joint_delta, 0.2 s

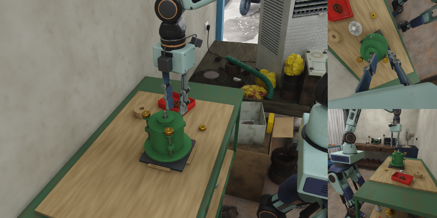R joints -46 13 -38 103 9 66 110, 454 104 224, 0 0 -100, -97 24 0, 36. Torso joints 375. Base. Camera 203 735 683, 35 -75 -57, -92 -37 -7

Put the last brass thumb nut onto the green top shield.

R567471517537477489219500 B500500500
